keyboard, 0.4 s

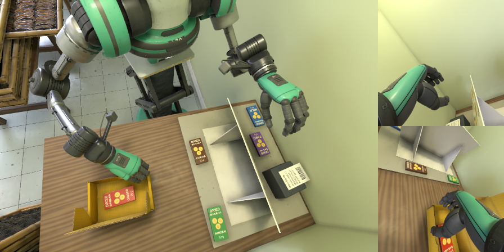R -119 643 123, 0 100 0, 94 0 -34, 64, tips 15 7 124, 21 86 125, 4 86 125, -13 86 121, -28 90 109. L 283 384 184, 29 71 -64, -29 71 65, 42, tips 14 -19 124, 21 -75 125, 4 -75 125, -12 -76 122, -27 -78 109. Base. Camera 1606, 11 91 41, 99 -12 0

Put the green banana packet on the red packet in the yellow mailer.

R> d58 f1 w20 q16 x1 L> x1
